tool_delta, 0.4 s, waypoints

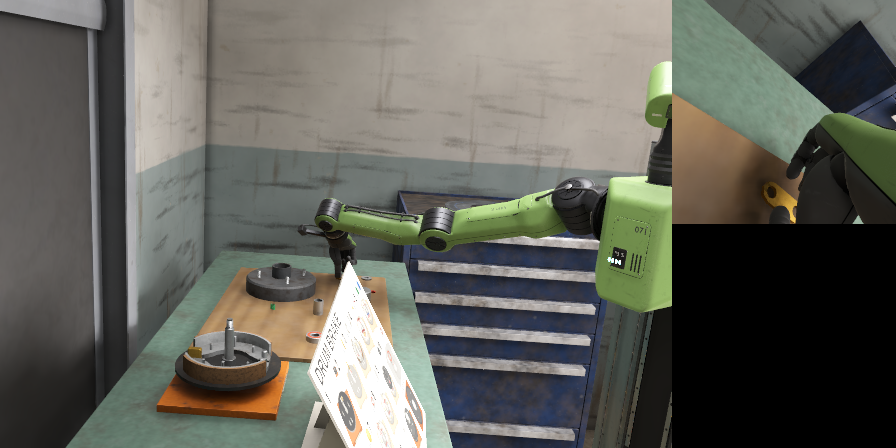R 53 541 1713, 18 98 -5, 26 0 97, 18, tips 17 24 106, 17 69 108, 6 44 75, -10 40 66. Base. Camera 1380, 1 22 97, 100 -6 0

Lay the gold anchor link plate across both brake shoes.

R503500512500501500501t500499500i500501500m500501500r500500500 B500500500
